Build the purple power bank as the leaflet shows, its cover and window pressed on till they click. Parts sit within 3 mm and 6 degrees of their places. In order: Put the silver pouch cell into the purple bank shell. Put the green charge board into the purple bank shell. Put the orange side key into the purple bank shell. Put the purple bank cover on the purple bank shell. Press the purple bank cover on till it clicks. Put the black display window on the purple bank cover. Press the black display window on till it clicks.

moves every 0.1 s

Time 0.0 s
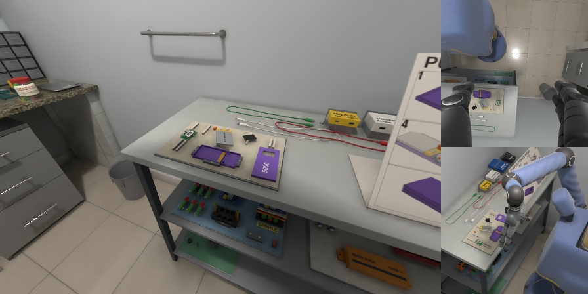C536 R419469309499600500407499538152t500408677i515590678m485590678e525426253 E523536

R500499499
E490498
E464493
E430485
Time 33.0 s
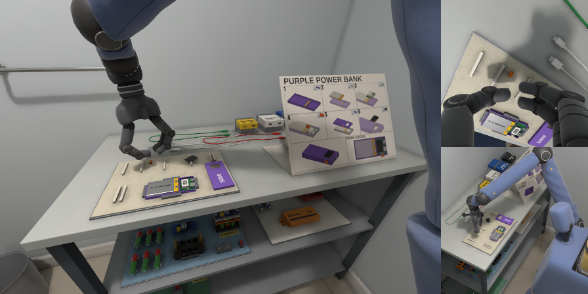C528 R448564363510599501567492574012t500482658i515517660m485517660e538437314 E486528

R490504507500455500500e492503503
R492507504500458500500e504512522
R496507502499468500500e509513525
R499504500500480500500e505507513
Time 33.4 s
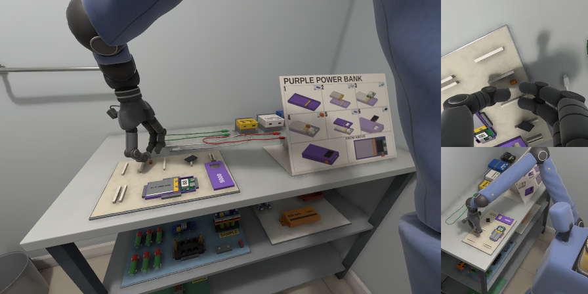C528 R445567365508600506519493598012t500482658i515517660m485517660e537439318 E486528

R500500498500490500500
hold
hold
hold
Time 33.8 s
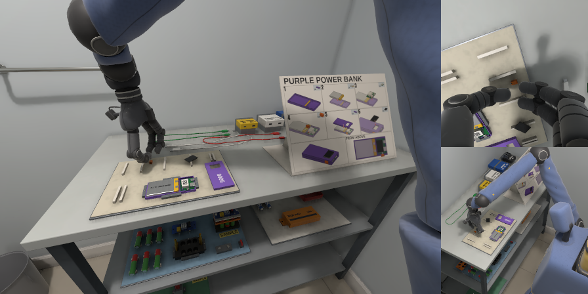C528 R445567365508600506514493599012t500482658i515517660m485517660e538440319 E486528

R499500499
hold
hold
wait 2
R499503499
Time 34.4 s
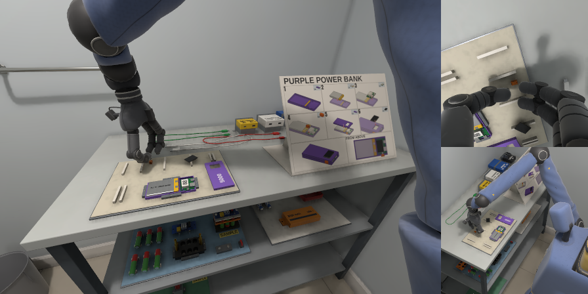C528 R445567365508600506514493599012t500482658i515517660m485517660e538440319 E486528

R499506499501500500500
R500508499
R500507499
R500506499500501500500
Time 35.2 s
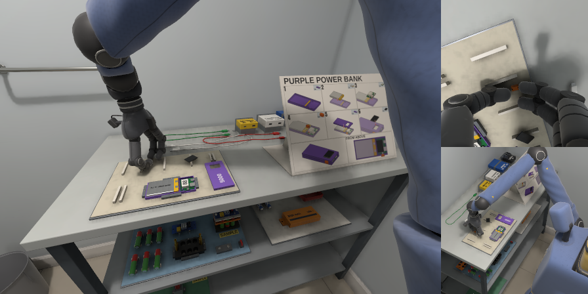C528 R445573365508599507515492599012t500482658i515517660m485517660e537442322 E486528

hold
hold
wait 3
R499498499
hold
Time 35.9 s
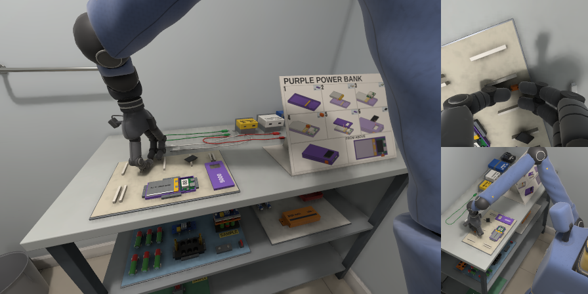C528 R445573365508599507515492599012t500482658i515517660m485517660e537442322 E486528

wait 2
Rt500505500i500495500m500495500
hold
Rm500495500
Rt500499500i500500499m500495500
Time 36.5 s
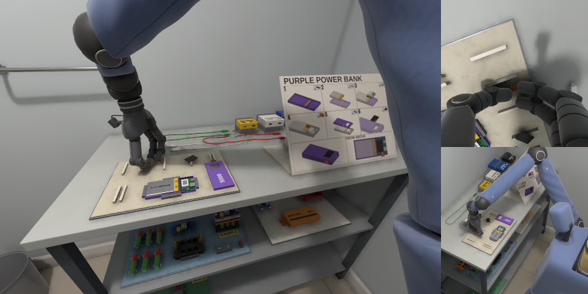C528 R445573365508599507515492599005t500485659i515514661m485512660e537442322 E486528

Ri500500499m500495500
Ri500499500m500501500
Rt500502499i500498499m500500499
Rt500504499i500497499m500500499
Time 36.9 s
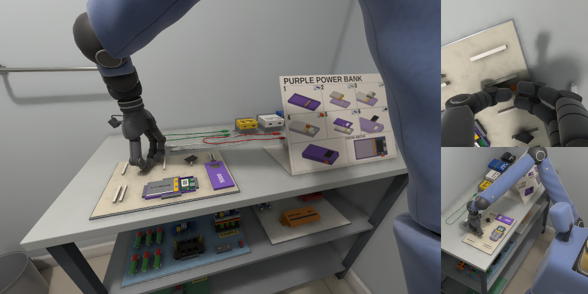C528 R445573365508599507515492599004t500485658i515513660m485510660e537442322 E486528

Rt500500501i500500501m500500501
Rt500501499i500499499m500499500
Rt500502499i500497499
Ri500498499m500498499
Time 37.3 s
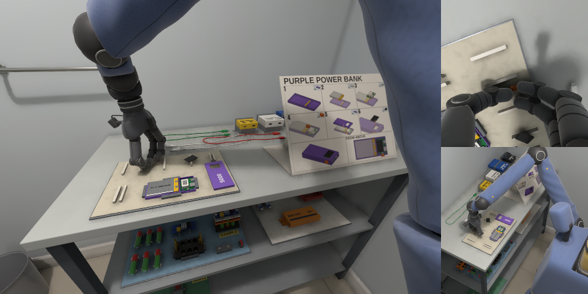C528 R445573365508599507515492599003t500486658i515513660m485509660e537442322 E486528

Rt500503499i500497499m500498499
hold
hold
R500493499m500499500
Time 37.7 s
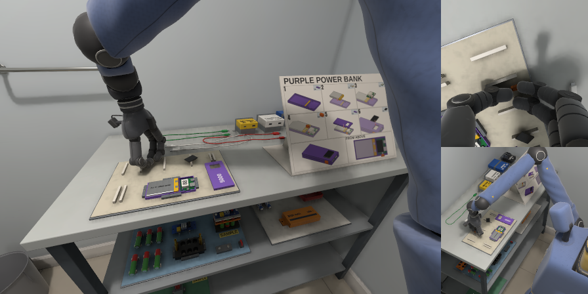C528 R445573365508599507515492599002t500486658i515514660m485508659e537442322 E486528

R501487497500501500500
R507479491500506500500
R515476483499513500500
R526482473497525500500
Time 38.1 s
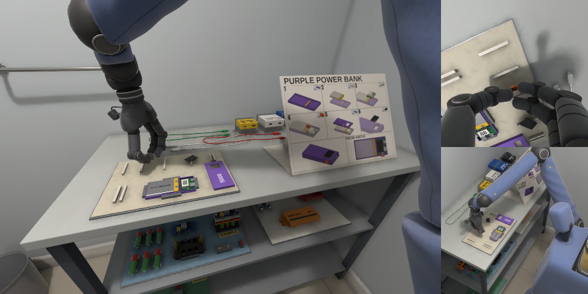C528 R449565362508600505524493597001t500486659i515514660m485507659e543439318 E486528

R534492465496536500500
R537498462495542500500
R537499462495543501500e557514520
R536499463495543502500e562517518
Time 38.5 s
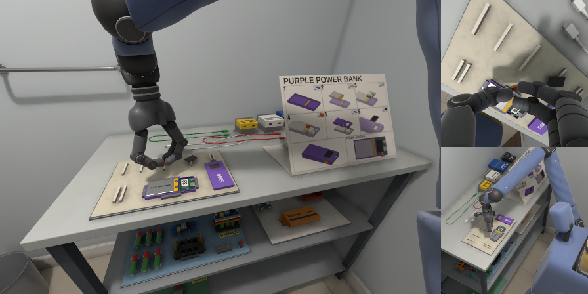C528 R464563346506600495573499569001t500486659i515514660m485507659e565442324 E486528

R536500463496542502500e565521517
R533504466496541503500e563526517
R528509470497541504500e559528515
R519513479497534503500e544525514
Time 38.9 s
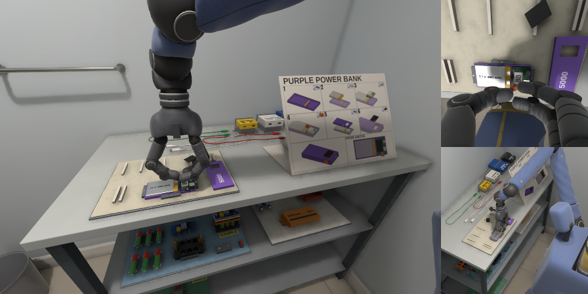C528 R477565333495599490599506514001t500486659i515514660m485507659e591452330 E486528

R509513489498523502500e524519512
R501509496498513501500e510511509
R499504498e504505505
R499500499500501500500e502503502
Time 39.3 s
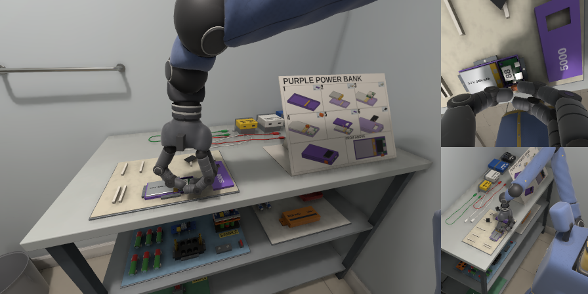C528 R479570330491599489599508491001t500486659i515514660m485507659e597456333 E486528

R500499499
hold
R499500499501500500500i500495498
R498501499502500500500
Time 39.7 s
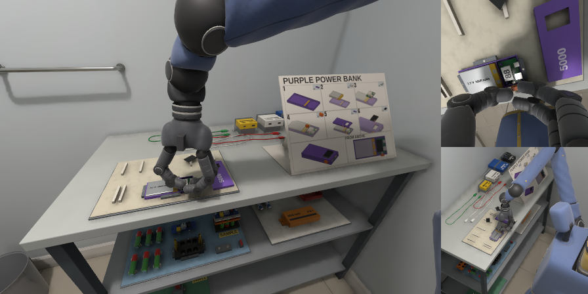C528 R479570330491599490599508491001t500486659i515514660m485507659e597456333 E486528

R499501499502499500500
R500501499
R500501499501500500500
R500501499
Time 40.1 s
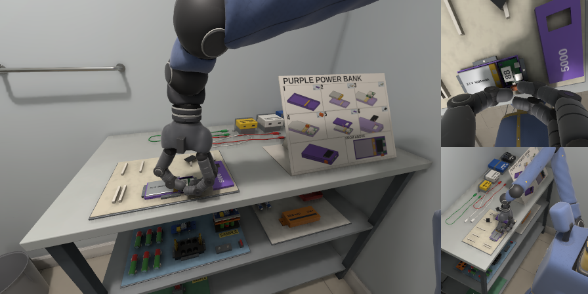C528 R479571330491599491599509492001t500486659i515513661m485507659e597456333 E486528

R499501499501500498500
R499500499502500494500
R498499499502500494500
R498499499501500496500
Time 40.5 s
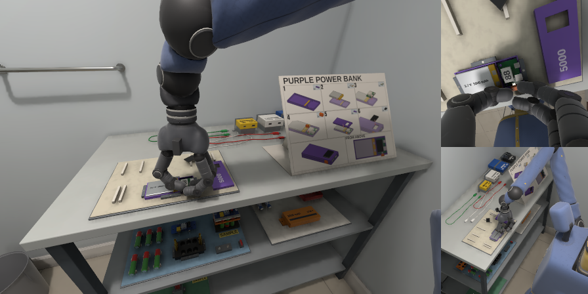C528 R479571330496600494600503492001t500486659i515513661m485507659e591453332 E486528

hold
R500499499500500500500
hold
R499500499
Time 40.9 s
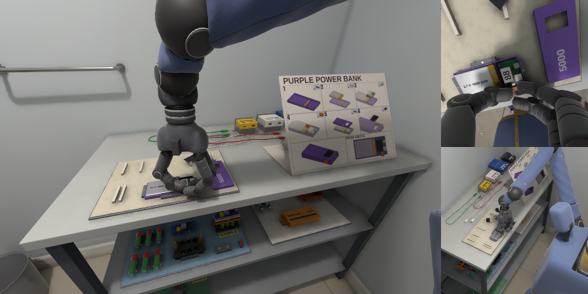C528 R479571330497600494600502492001t500486659i515513661m485507659e590453332 E486528

R499501499
R499501499t500501499i500498499
Rt500499500i500501500
Rt500498500i500502500m500502500
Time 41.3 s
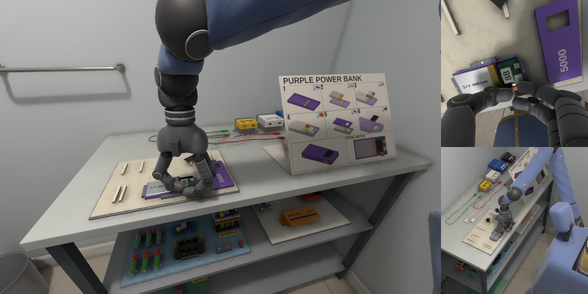C528 R479572330497600494600502492002t500486659i515513661m485507659e590453333 E486528

Rt500497500i500503500m500504500
Rt500498500i500502500m500507501
Rm500506501
Ri500499500
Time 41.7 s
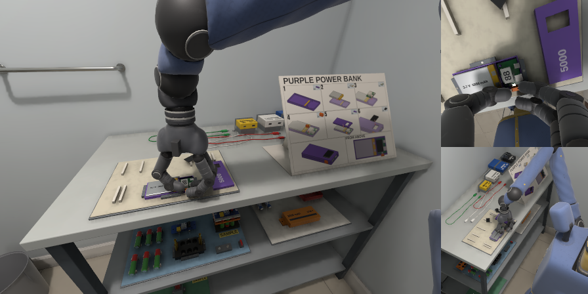C528 R479572330497600494600502492008t500483659i515516661m485513660e590453333 E486528

Ri500499499
Rm500501500
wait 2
R500497499
R500494499
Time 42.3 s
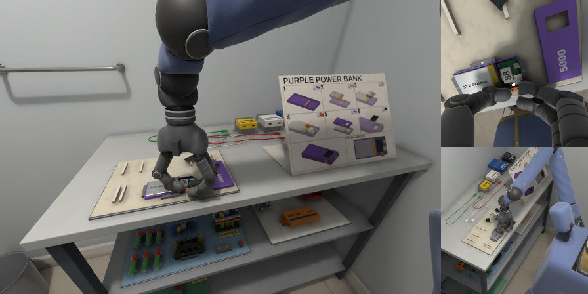C528 R479571330497600494600502492009t500483659i515515660m485515660e590453332 E486528

R500488499
R501484501t500496500i500504500m500505500e506495491
R505483506500499500500t500487500i500513500m500513500e509495490
R510485510500497500500t500481502i500520503m500520503
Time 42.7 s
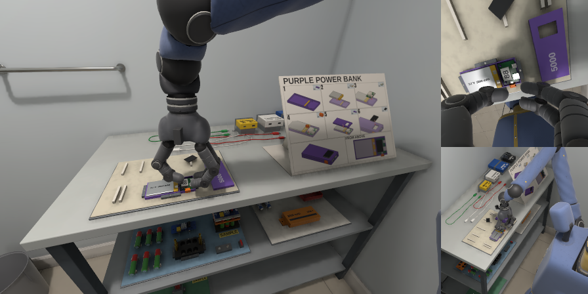C528 R481565332497600493600502493026t500475659i515523660m485523660e592451329 E486528

R513491514501495499500t500483505i500518505m500518505
R515495516502493499500t500490504
R515497516502491499500
R516498515502491499500
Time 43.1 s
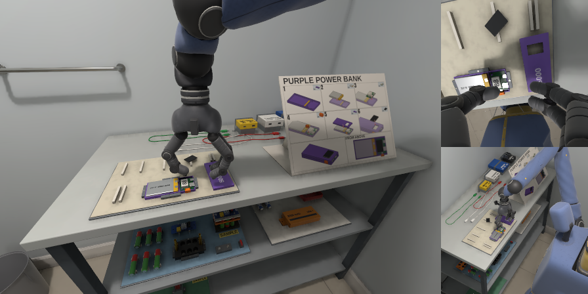C528 R488563339498600495600502504053t500461663i515537665m485537665e597451326 E486528

R515499515502491499500t500500499e510499493
R515499516502491499500t500500499e509499493
R515499516502491499500t500499500e510501496
R515501515502491500500e513509505
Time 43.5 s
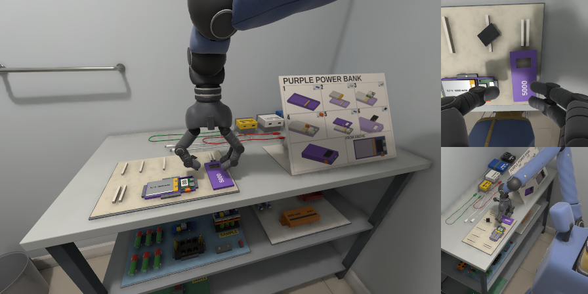C528 R495563347499600497598501518054t500461663i515537665m485537665e601451324 E486528

R513504513502491500500e513515513
R510506510502492499500e509513512
R505505505502494499500
R501504501502496500500
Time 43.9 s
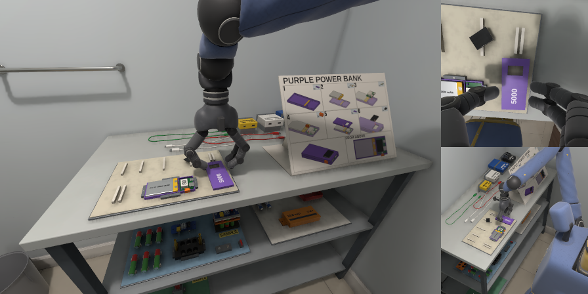C528 R498566351500600499596501528054t500461663i515537665m485537665e605455328 E486528

R499502499501498500500
hold
R499499499
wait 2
R500502499
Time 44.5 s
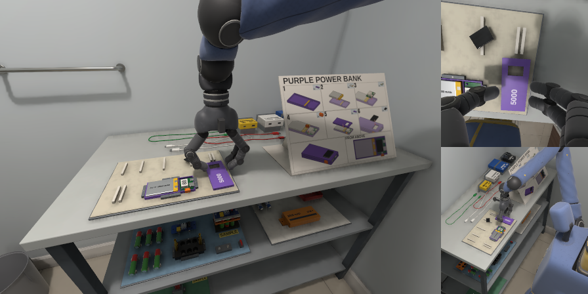C528 R498567351500600500596500529054t500461663i515537665m485537665e605456328 E486528

R500506499
R499508499
R499508498
R499507498
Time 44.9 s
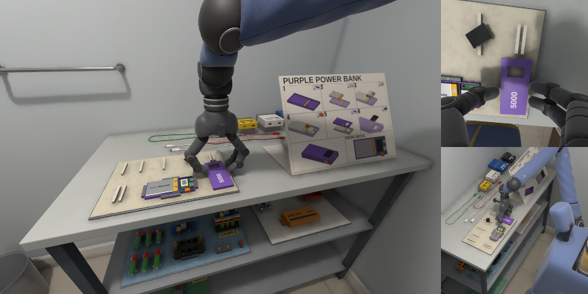C528 R498570350500600500596500529054t500461663i515537665m485537665e605457330 E486528

R500505499
R500504499
R500503499
hold
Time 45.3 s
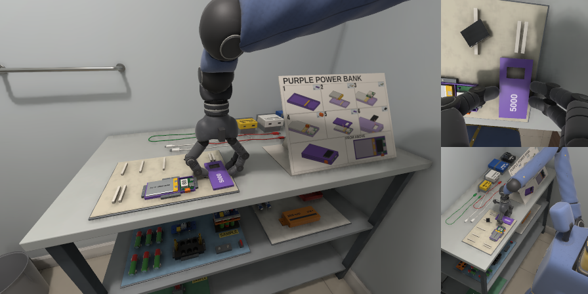C528 R498572350500600500596500529054t500461663i515537665m485537665e605458331 E486528

R499500499
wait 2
Rt500503497i500496495m500496495
Rt500505495m500495495
Rt500501500i500496497m500495497
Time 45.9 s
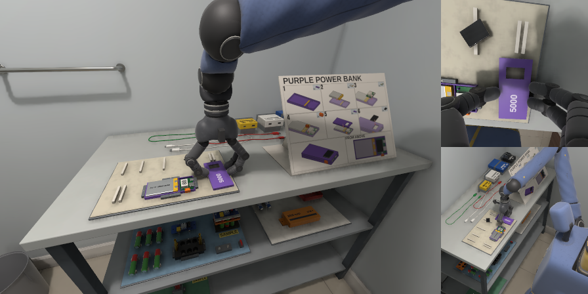C528 R498573351500600500596501529048t500464660i515534660m485534661e605458332 E486528

Ri500501501m500501501
Rt500501503i500500501m500500501
Rt500502501i500499500m500499500
Rt500503499i500497498m500498498
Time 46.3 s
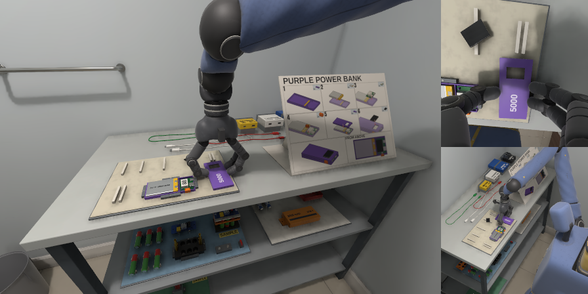C528 R498573351499600500596501529049t500463662i515534661m485534661e605458332 E486528

Rt500503498m500497498
hold
Ri500498499
Rm500498499
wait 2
R500496499
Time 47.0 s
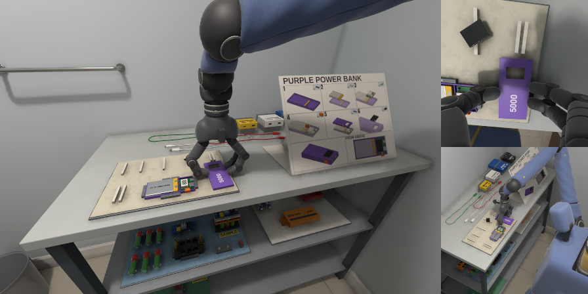C528 R498573351499600500596501529048t500463661i515534660m485534660e605458332 E486528

R499492499
R498486498t500504498i500497499m500497499e500494493
R495482497500501500500e498491491
R488481494500506500500t500505497i500496499m500496499
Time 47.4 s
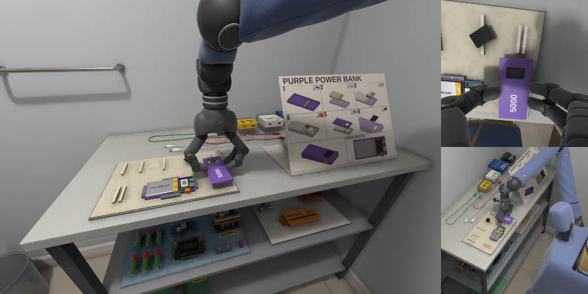C528 R497567350499600500596501527048t500463661i515534660m485534660e605456329 E486528

R481484491500512499500
R477489489501522499500
R474494487501531500500
R474498487500537501500e482501509
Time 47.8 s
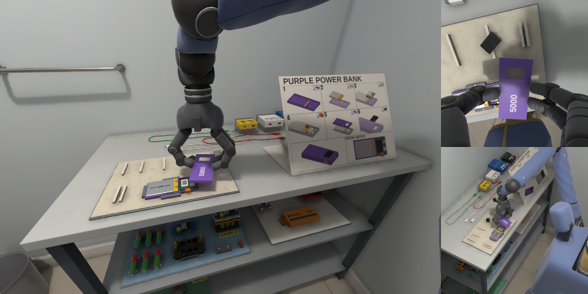C528 R488563345500600500600500491048t500463660i515534660m485534660e597453330 E486528

R474500488500539501500
R474499488500540500500
R474499487500540500500e479502511
R474500487500540500500e479502510
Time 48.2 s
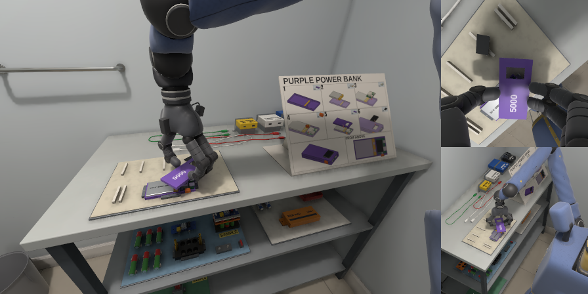C528 R477563340500600500578500437048t500463660i515534660m485534660e587453334 E486528

R475500487501539501500e479503510
R477503489501538501500e481506512
R481505490500535500500e483507512
R489506494500527500500e490507511
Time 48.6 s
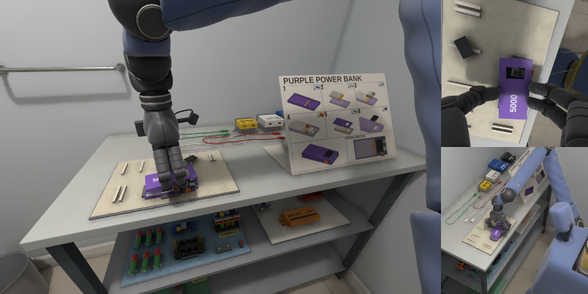C528 R468565336500600500535500406048t500463660i515534660m485534660e578454337 E486528

R496505497500517500500e498506508
R499503499500508501500
hold
hold
